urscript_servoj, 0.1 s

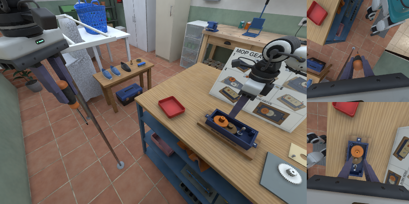R joints 92 56 -89 91 -88 94 -11, 494 -337 989, -1 0 -100, 71 -70 -1, 42. L joints 122 56 -97 106 -67 103 131, 409 270 1139, 0 0 -100, -98 18 0, 29. Torso joints 398. Camera 152 3 1370, 71 2 -70, 3 -100 0
servoj([1.6120, 0.9853, -1.5502, 1.5810, -1.5416, 1.6336, -0.1954]) # right
rq_move(171) # right
servoj([2.1236, 0.9725, -1.6979, 1.8448, -1.1772, 1.8017, 2.2898]) # left
rq_move(198) # left
set_torso([0.398])

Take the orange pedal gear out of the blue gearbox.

servoj([1.6070, 0.9252, -1.5444, 1.5529, -1.5441, 1.6278, -0.1639]) # right
servoj([2.1247, 0.9718, -1.6972, 1.8459, -1.1756, 1.8020, 2.2920]) # left
rq_move(255) # left
